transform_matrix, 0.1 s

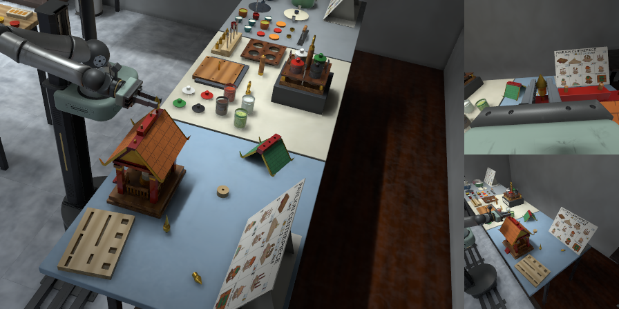R 429 -267 1193, 99 3 -11, 3 -100 0, 21. Base. Camera 993 -1467 2149, -17 73 -66, 95 31 10
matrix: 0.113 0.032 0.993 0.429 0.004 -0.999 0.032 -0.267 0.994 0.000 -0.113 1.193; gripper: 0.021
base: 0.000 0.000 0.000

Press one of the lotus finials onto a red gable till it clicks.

matrix: 0.113 0.032 0.993 0.429 0.004 -0.999 0.032 -0.266 0.994 0.000 -0.113 1.186; gripper: 0.001
